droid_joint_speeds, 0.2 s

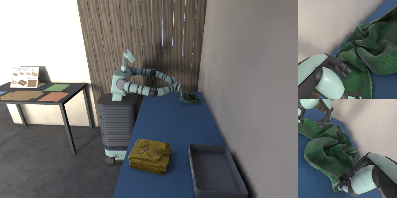R joints 85 38 -57 58 87 -62 24, 729 -120 67, 5 3 -100, 87 48 5, 0, tips 13 29 105, 18 42 105, 4 43 106. L joints 94 29 -79 58 70 -70 86, 727 62 42, 8 1 -100, -99 -8 -9, 42, tips 12 -12 105, 18 -66 105, 3 -67 105. Torso joints 167. Base. Camera 371 -1797 848, -1 91 -42, 100 0 -2

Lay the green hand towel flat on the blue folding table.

[0.00, 0.00, 0.00, 0.00, 0.00, 0.00, 0.00, 1.00, 0.000, 0.000, 0.000, 0.000, 0.000, 0.000, 0.000, 0.000, 0.000, -0.08, -0.06, -0.02, -0.06, -0.11, 0.09, 0.01, 0.48, 0.000, 0.000, 0.000, 0.000, 0.000, 0.000, 0.000, 0.000, 0.000, 0.000, 0.000, 0.000, 0.00]
